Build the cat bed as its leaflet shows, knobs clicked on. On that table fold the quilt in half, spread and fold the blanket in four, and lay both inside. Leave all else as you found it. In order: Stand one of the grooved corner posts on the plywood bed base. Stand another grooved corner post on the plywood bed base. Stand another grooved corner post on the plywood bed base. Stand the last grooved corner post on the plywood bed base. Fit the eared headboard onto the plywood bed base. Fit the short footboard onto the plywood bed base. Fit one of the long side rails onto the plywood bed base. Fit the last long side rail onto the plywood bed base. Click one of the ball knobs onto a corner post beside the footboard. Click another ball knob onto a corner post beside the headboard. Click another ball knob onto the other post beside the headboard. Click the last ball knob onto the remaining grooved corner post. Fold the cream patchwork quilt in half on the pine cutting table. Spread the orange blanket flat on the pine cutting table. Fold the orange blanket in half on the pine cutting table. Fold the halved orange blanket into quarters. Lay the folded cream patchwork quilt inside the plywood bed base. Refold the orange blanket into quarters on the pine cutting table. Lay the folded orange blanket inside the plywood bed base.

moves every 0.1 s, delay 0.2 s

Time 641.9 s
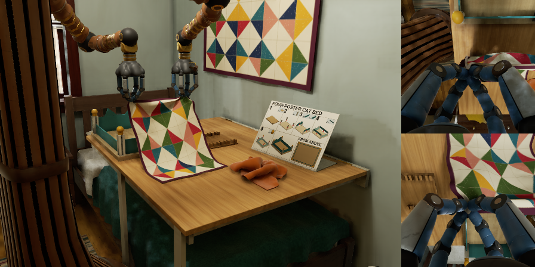C517 R482577685500600500403500523009t500485675i513499674m500514674r486499674e514466595 L421577648500600500523500597005t500514675i510499673m500490673r494502670e350515723

hold
L500501498
R500500499
hold
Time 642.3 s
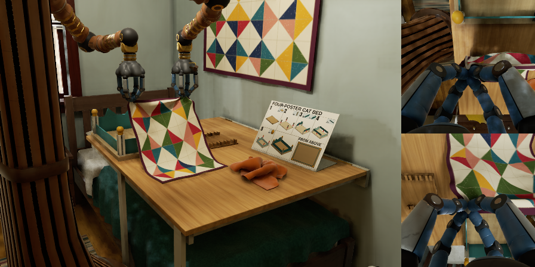C517 R482577685500600500403500523009t500485675i513499674m500514674r486499674e514466595 L421577648500600500523500597005t500514675i510499673m500490673r494502670e350515723

hold
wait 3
R499498501 L498499503
R498496503 L497496507
R498493506 L495494510
